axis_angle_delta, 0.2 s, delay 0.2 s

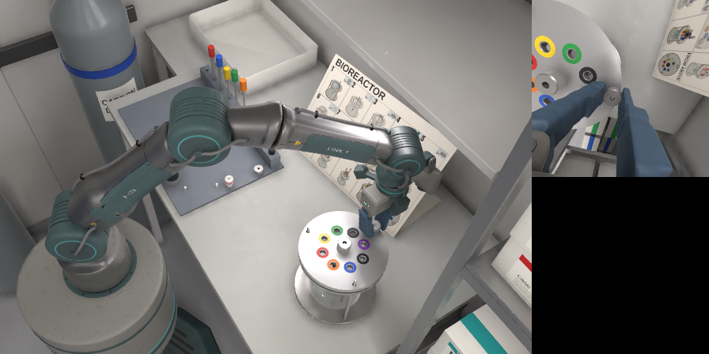R 422 -519 206, 0 1 -100, 92 -39 0, 24. Base. Camera -247 -668 1223, 50 34 -80, 56 -83 0

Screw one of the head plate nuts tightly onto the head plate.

position: -0.9 -0.6 0.0; rotation: 0.00 0.00 -1.00 54.0; gripper: 1.4
base: 0.0 0.0 0.0
